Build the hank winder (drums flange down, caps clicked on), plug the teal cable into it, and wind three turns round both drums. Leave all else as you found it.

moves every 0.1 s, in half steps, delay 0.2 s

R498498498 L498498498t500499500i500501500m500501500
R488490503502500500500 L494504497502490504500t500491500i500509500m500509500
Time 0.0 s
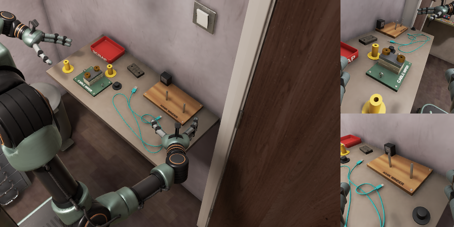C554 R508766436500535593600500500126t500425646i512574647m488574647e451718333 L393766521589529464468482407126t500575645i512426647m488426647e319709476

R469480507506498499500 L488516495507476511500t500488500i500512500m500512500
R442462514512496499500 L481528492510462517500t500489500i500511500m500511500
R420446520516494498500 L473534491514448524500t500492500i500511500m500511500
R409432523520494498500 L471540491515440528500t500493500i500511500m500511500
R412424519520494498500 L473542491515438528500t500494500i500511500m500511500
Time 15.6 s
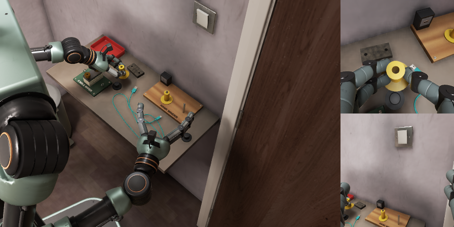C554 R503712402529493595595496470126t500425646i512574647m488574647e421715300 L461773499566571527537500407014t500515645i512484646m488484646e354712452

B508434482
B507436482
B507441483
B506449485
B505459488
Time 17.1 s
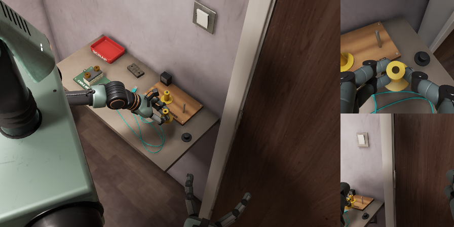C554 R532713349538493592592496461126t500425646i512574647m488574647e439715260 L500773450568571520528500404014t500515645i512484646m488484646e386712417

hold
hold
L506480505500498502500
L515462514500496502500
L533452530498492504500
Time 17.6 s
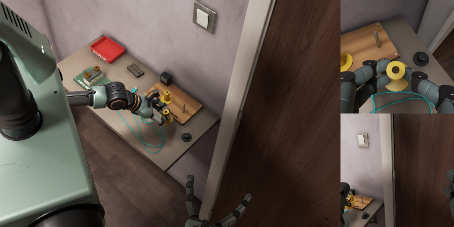C554 R532713349538493592592496461126t500425646i512574647m488574647e439715260 L500773450568571520528500404014t500515645i512484646m488484646e387712417

L545462547497490506500
L558478558497488506500
L560496563497488506500
L549510549497492506500
L537514534500494504500
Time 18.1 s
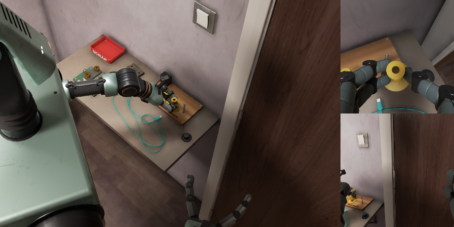C554 R532713349538493592592496461126t500425646i512574647m488574647e439715260 L510765461563574524536500407014t500515645i512484646m488484646e400715425

L516512516
hold
hold
hold
L502504496502500502500
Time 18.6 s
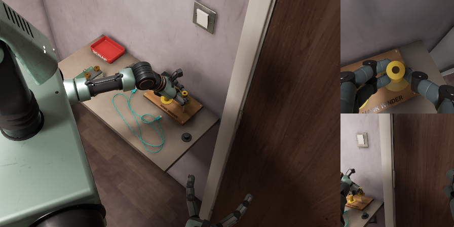C554 R532713349538493592592496461126t500425646i512574647m488574647e439715260 L517768468560576526539500408014t500515645i512484646m488484646e407716425

L505512492504500504500
L503520492504500504500m500513495
L500524496
L498530498
L498540500
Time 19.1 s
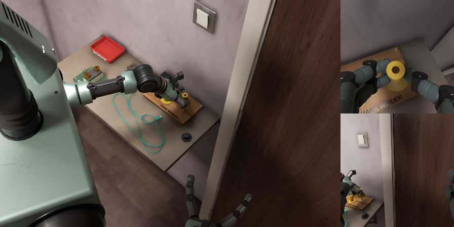C554 R532713349538493592592496461126t500425646i512574647m488574647e439715260 L517772467558577527539503408013t500515645i512484646m488484646e410718422

L498546498
L498546498
L498536498
L498522500
L498510500
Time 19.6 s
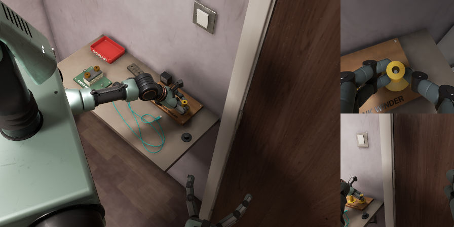C554 R532713349538493592592496461126t500425646i512574647m488574647e439715260 L517782467558577527539503408013t500515645i512484646m488484646e413720418

hold
hold
hold
Lt500493498i500506499m500506498
L498496498t500499500i500501500m500501500
Lt500501500i500499500m500499500
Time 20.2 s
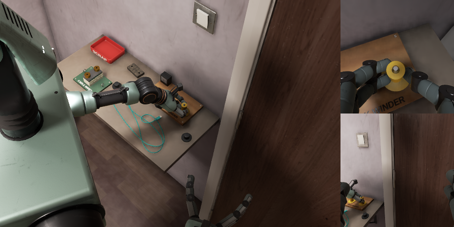C554 R532713349538493592592496461126t500425646i512574647m488574647e439715260 L517784467558576527539503408014t500515645i512484646m488484646e413720418

Lt500502500i500497500m500497500
Lt500503499i500496499m500496499
Lt500509500i500492500m500492500
Lt500517500i500485500m500485500
hold
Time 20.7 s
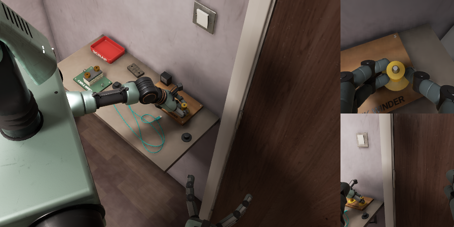C554 R532713349538493592592496461126t500425646i512574647m488574647e439715260 L517784467558577527539503408021t500519645i512481646m488481646e413720418

hold
Lm500496500
L492488497t500506500i500494500m500494500
L483470492t500511500i500489500m500489500
L476454483500500504500
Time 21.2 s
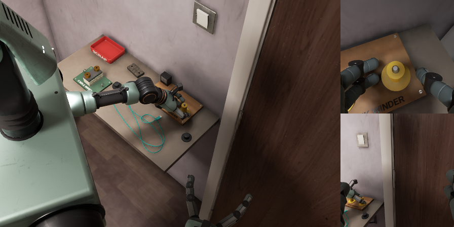C554 R532713349538493592592496461126t500425646i512574647m488574647e439715260 L517784467558577527539503408051t500535645i512467646m488467646e412720418

L475446471501504512500t500506500
L486456458501510524500
L505480448500516540500
L522500440497522552500
L530506439492530555500
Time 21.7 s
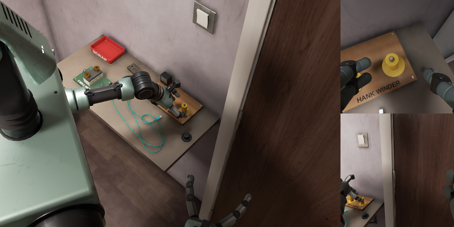C554 R532713349538493592592496461126t500425646i512574647m488574647e439715260 L513774459547585524533509406071t500545645i512456646m488456646e411720416

L529506439486534553500
L524504444483536547500
L519506452484536543500
L514510461484532535500
L509510473488522523500
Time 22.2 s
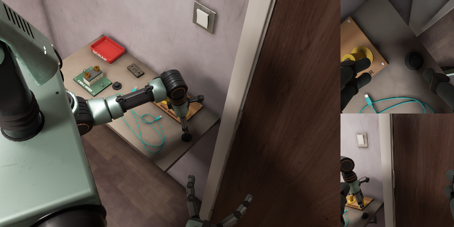C554 R533713349538493592592496461126t500425646i512574647m488574647e439715260 L519776445513599508503507400072t500545645i512456646m488456646e440721409

hold
hold
L496498500500500500500
hold
L498508500t500492500i500508500m500508500
